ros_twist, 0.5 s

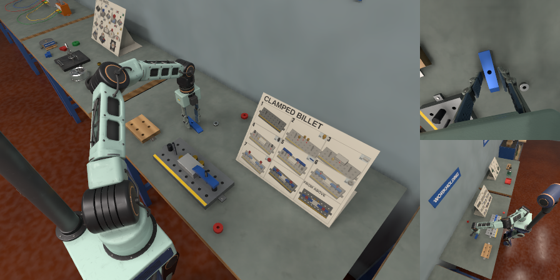R 536 358 28, 0 0 -100, 100 -8 0, 45. Base. Camera 13 -418 869, 43 54 -73, 73 -68 -7

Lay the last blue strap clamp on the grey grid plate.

twist: {linear: {x: 0.000, y: 0.000, z: -0.007}, angular: {x: 0.00, y: 0.02, z: 0.00}}
gripper: {position: 0.005}
cmd_vel: {linear: {x: 0.000, y: 0.000}, angular: {z: 0.000}}
